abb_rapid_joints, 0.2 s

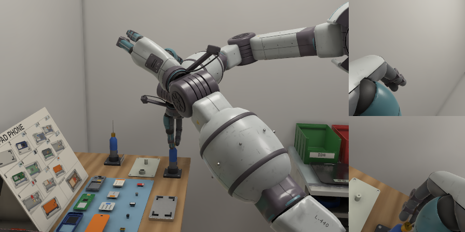R joints 93 45 -97 105 62 -111 154, 636 -277 131, 0 0 -100, -6 -100 0, 19, tips 21 38 153, 33 78 155, 8 79 154. L joints 35 40 -12 125 77 -23 50, 633 106 516, 16 -99 0, -89 -14 -43, 119, tips 21 14 152, 30 -130 154, 6 -130 154. Torso joints 531. Base. Camera 423 1155 630, 14 -95 -27, -99 -15 2
T_ROB_R: MoveAbsJ [92.5,44.7,-97.0,104.7,61.6,-110.7,154.4], vmax, fine, tool0;
T_ROB_R: g_MoveTo 19.4;
T_ROB_R: Set_thumb [20.6,38.5,153.1];
T_ROB_R: Set_index [33.4,77.8,154.8];
T_ROB_R: Set_middle [8.4,78.9,154.4];
T_ROB_L: MoveAbsJ [34.9,39.8,-11.6,125.1,77.5,-22.5,50.3], vmax, fine, tool0;
T_ROB_L: g_MoveTo 119.0;
T_ROB_L: Set_thumb [21.4,13.5,151.9];
T_ROB_L: Set_index [29.9,-129.6,153.6];
T_ROB_L: Set_middle [5.8,-130.1,154.5];
Set_torso [530.9];
Set_base [0.0,0.0,0.0];

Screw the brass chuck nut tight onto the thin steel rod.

T_ROB_R: MoveAbsJ [95.8,48.6,-102.0,112.0,51.9,-102.6,137.9], vmax, fine, tool0;
T_ROB_R: g_MoveTo 20.7;
T_ROB_R: Set_thumb [21.6,37.6,153.1];
T_ROB_R: Set_index [33.4,78.4,154.8];
T_ROB_R: Set_middle [9.4,78.7,154.4];
T_ROB_L: MoveAbsJ [35.1,39.7,-11.4,125.4,76.9,-22.7,50.9], vmax, fine, tool0;
Set_torso [529.7];
Set_base [0.1,0.0,0.0];
